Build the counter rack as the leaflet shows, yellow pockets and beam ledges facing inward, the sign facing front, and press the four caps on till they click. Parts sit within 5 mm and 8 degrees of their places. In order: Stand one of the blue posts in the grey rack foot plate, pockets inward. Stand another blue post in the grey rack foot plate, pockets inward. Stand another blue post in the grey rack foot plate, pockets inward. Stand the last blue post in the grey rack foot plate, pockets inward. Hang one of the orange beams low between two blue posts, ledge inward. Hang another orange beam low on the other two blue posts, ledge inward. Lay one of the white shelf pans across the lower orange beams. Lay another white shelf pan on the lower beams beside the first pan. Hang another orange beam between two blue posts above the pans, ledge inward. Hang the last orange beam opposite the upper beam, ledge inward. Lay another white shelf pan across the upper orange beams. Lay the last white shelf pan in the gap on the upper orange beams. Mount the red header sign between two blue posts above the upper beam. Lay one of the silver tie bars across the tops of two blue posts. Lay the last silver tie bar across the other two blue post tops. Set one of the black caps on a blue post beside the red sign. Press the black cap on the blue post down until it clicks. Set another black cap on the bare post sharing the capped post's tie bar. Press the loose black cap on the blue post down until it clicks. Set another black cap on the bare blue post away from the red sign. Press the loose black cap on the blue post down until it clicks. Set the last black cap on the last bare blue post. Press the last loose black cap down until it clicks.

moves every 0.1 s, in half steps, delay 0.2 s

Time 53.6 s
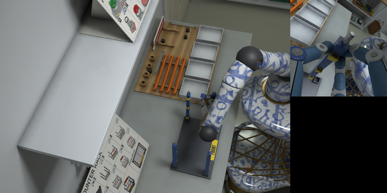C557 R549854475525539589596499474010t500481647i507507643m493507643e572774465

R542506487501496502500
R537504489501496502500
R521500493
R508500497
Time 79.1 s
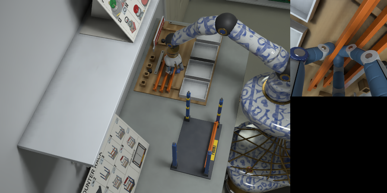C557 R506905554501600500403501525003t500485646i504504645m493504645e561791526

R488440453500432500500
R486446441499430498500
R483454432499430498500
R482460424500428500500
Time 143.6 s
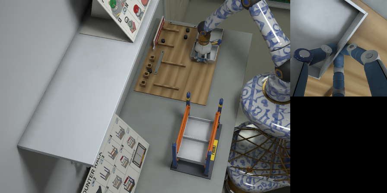C557 R548913577501600500471500404005t500488647i507505647m491506647e592786555

Ri476485480
R500496500t500521487
R500478500
R502458499
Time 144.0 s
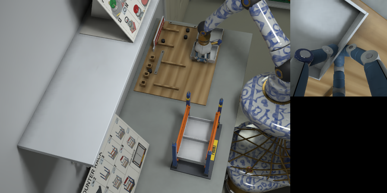C557 R548913577501600500471500404000t500491646i505504646m495504645e592786555

R501446496t500520488
R498438488
R492426465
R488418441502500499500
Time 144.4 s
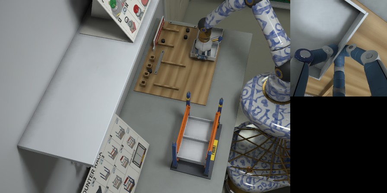C557 R548906576501600500471500404000t500491646i505504646m495504645e595781553

R483418421
R481422409
R481426403499500498500
R482430398
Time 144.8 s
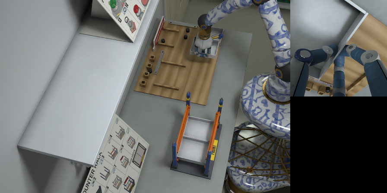C557 R546889565501600501471501404000t500491646i505504646m495504645e598768541

R480434395
R480436395
R480436395
R480438393499500498500
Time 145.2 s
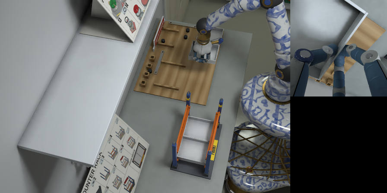C557 R542874543501600502471502404000t500491646i505504646m495504645e601758526

R480438393
R478438393
R480438393
R480442393
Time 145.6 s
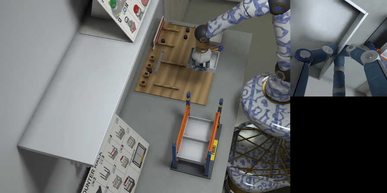C557 R538860521502600503471503404000t500491646i505504646m495504645e604752512

R481446390499500498500
R480450386
R479460385e476506491
R479470385
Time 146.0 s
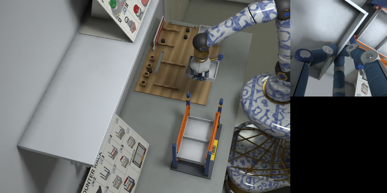C557 R533847498502600503471503404000t500491646i505504646m495504645e605750504

R480480382500500500500
R481488378
R481498378499498498500
R480506380
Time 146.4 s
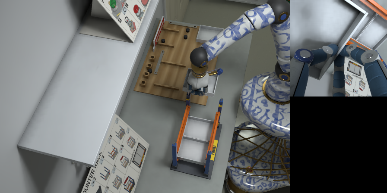C557 R529840472503600504471504404000t500491646i505504646m495504645e598752501

R480514380500500500500
R482524381
R483538391500500500500
R482550407500500500500
